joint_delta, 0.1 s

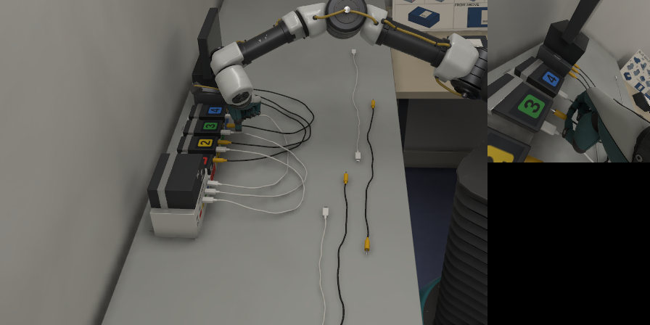R joints -30 124 57 -75 87 -59, 401 -649 889, 2 -3 -100, -79 -61 0, 0, tips 17 39 107, 19 52 108, 6 44 66, -10 42 59, -22 41 53. Torso joints 193. Base. Camera 1246 391 1815, -50 -61 -62, -73 68 -8

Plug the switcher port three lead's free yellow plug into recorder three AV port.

R490503488508497492500t505524482i506478481m500500500r500499500l500500500 B500500500
